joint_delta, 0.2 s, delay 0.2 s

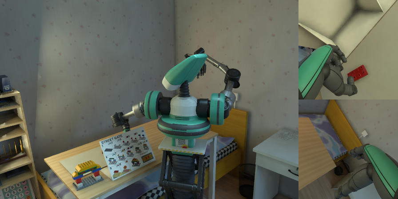R joints 121 17 -79 71 -99 96 -127, 528 -20 605, 0 0 -100, 100 0 0, 96, tips 15 -12 123, 21 106 124, 4 106 125, -13 107 122, -28 104 102. L joints -4 65 -8 73 86 -105 -153, 235 521 57, -1 -1 -100, 76 65 -2, 24, tips 17 -19 106, 17 -74 107, 6 -43 74, -10 -40 66, -21 -39 59. Torso joints 374. Base. Camera -1419 -273 971, 91 32 -27, 32 -95 -4

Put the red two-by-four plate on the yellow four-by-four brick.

R500500500501500500500500t500500500 L562449449429448519461499t500500500i500500500m500500499r499500500l500500500 B500500500
